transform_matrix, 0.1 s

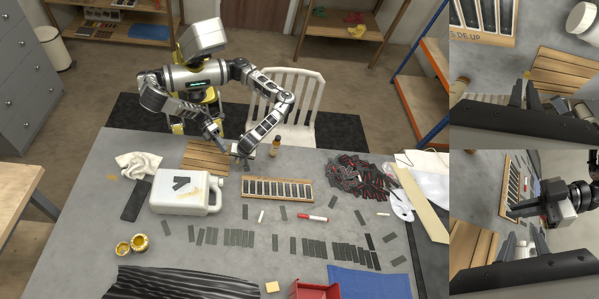R 398 60 840, 83 41 -39, 40 6 92, 33. L 432 120 804, -32 -2 -95, -35 -92 14, 10. Base. Camera 1096 -170 1848, -56 18 -81, 25 97 4
right matrix: -0.395 0.396 0.829 0.398 0.912 0.061 0.406 0.060 0.110 0.916 -0.385 0.840; gripper: 0.033
left matrix: 0.877 -0.355 -0.324 0.432 -0.381 -0.925 -0.019 0.120 -0.292 0.140 -0.946 0.804; gripper: 0.010
base: 0.000 0.000 0.000

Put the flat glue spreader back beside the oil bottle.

right matrix: -0.394 0.396 0.829 0.427 0.913 0.060 0.404 0.032 0.111 0.916 -0.385 0.852; gripper: 0.048
left matrix: 0.777 -0.595 -0.204 0.403 -0.606 -0.796 0.014 0.166 -0.171 0.112 -0.979 0.791; gripper: 0.000
